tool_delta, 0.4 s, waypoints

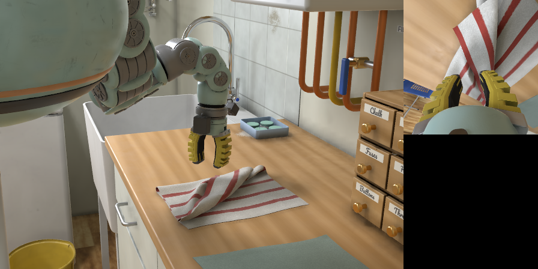R 17 394 1045, -5 100 -6, 89 2 -45, 34. Camera 470, 0 31 95, 100 0 0

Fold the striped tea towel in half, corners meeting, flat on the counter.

R591485521496508460498
